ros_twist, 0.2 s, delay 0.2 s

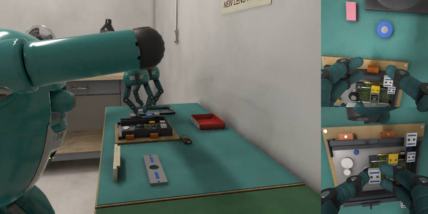R 389 118 85, 10 0 -100, 99 8 10, 14, tips 0 -16 145, 12 16 147, -12 15 146. L 421 212 88, -3 0 -100, 100 9 -3, 33, tips 0 25 145, 12 -24 146, -12 -25 146. Base. Camera 372 -767 324, 10 96 -26, 99 -10 0

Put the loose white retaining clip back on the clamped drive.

right_twist: {linear: {x: 0.002, y: 0.000, z: -0.059}, angular: {x: 0.00, y: 0.00, z: 0.00}}
right_gripper: {position: 0.000}
right_thumb: {thumb_x: 0.000, thumb_y: 0.000, thumb_z: 0.000}
right_index: {index_x: 0.000, index_y: 0.000, index_z: 0.000}
right_middle: {middle_x: 0.000, middle_y: 0.000, middle_z: 0.000}
left_twist: {linear: {x: -0.026, y: 0.217, z: 0.003}, angular: {x: 0.00, y: 0.00, z: 0.00}}
left_gripper: {position: 0.033}
left_thumb: {thumb_x: 0.000, thumb_y: 0.000, thumb_z: 0.000}
left_index: {index_x: 0.000, index_y: 0.000, index_z: 0.000}
left_middle: {middle_x: 0.000, middle_y: 0.000, middle_z: 0.000}
cmd_vel: {linear: {x: 0.000, y: 0.000}, angular: {z: 0.00}}
